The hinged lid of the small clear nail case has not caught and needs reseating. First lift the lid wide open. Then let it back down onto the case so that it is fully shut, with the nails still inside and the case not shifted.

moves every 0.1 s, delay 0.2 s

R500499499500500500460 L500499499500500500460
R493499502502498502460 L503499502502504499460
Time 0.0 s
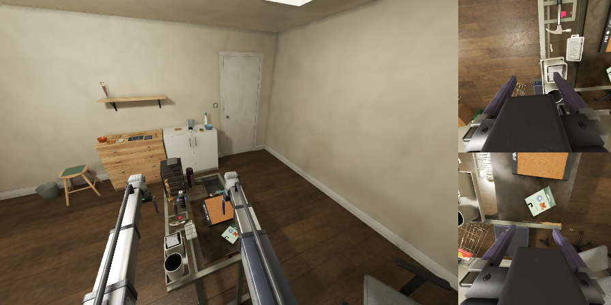C529 R503687410500600500593500537080e508624385 L384687404500600500593500537080e393624381

R483498507504494504460 L508498506506511498460
R475498511506492505500 L512498510509517497500
R473497513507491506500 L513497511510519497460
R473497513507491507460 L513497511509519497460
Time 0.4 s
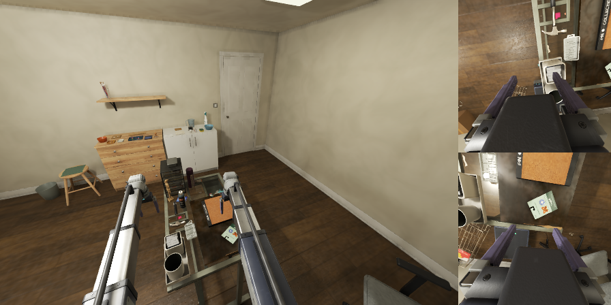C529 R498687412496600504590502543074e506624385 L387687406503600506597496525068e394624379

R473496513507491507460 L513496510509518496460
R472496512507491507460 L514495510509518496460
R473495512507491506460 L513494510510518496460
R473494512507491506462 L514493510510518497500
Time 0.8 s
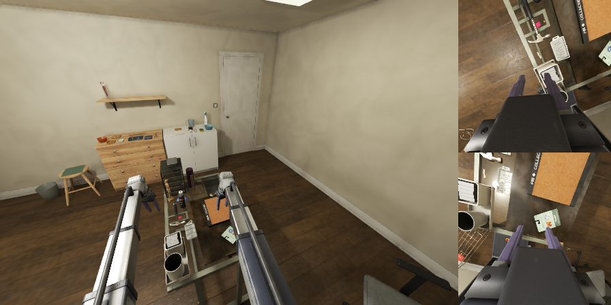C529 R487686418486598513584505554038e502624385 L392686411511598517599490498032e394624377

R473493512507491507500 L514493510510518497500
R473492512507491507500 L514492510509518497500
R473492512507491507500 L514492510509519496500
R472492512508491506500 L514491510509519496500
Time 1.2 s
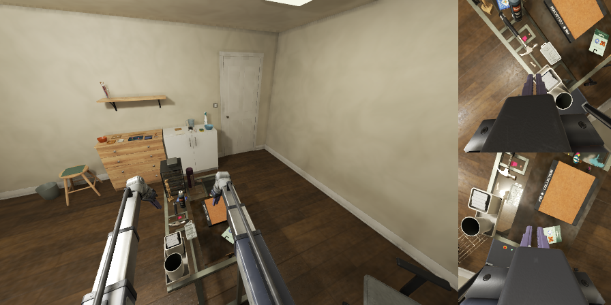C529 R476684423476595519576507565002e498624386 L397684415520595526595487472000e394624376

R472491511507491506500 L514491509510518496500
R472490511507491507500 L514490509510518497500
R473489511507491507500 L514490509509518497500
R473489512507491507500 L514490509509518496500
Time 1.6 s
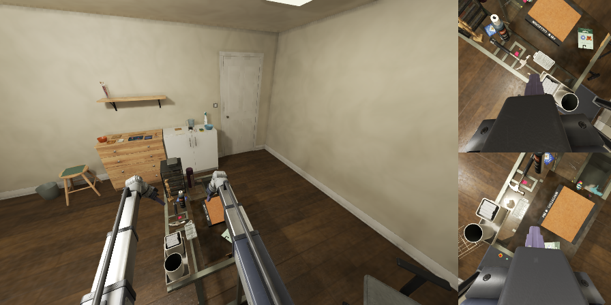C529 R465681428465590524567506574000e494624388 L403681419532590531584488447000e392624377

R473489512507491506500 L514489509509518496500
R472488512507491506500 L514489508510519496500
R473488510507491506500 L514489508510519497500
R472487510507491507500 L514488508510519497500
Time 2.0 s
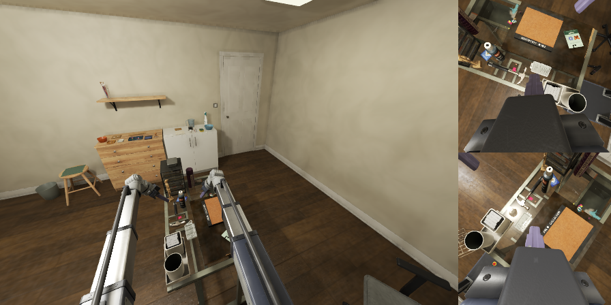C529 R454677433454584528557504582000e491624391 L408677423544584532568492427000e390624380

R473487511507491507500 L514488508509518496500
R479489508506493505500 L511491506507514497500
R490494504
R498497500501499501500
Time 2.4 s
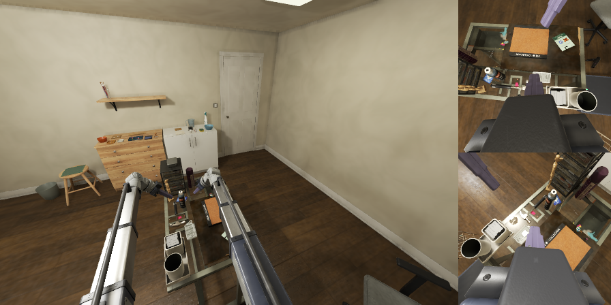C529 R444673437444578529546500589000e487624395 L413673426555578530548499412000e389624384

R501498499
hold
hold
hold
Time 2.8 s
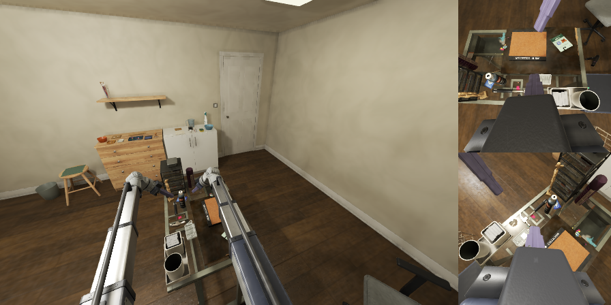C529 R443673437443577529546500589000e487624395 L414673426556577530547500412000e389624385

L500498499
R501498498 L500498498
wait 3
R500499500
R500501499 L501501499
R500505499e500506500 L501505499e500506501
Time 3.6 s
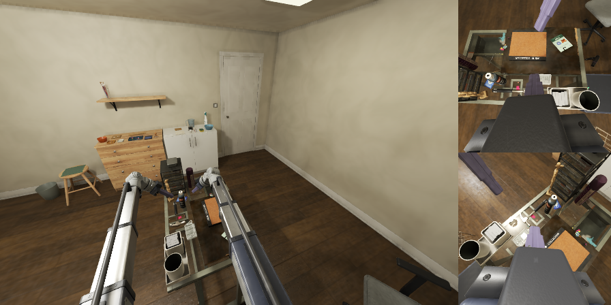C529 R443673437443577529546500589000e487624395 L414673426556577530547500412000e388624384

R501510499e501511500 L500510500e500511501
R501514499e501516500 L500514500e499516501
R500518499e500519500 L500518499e500519501
R500522499e499522501 L501522499e501522500
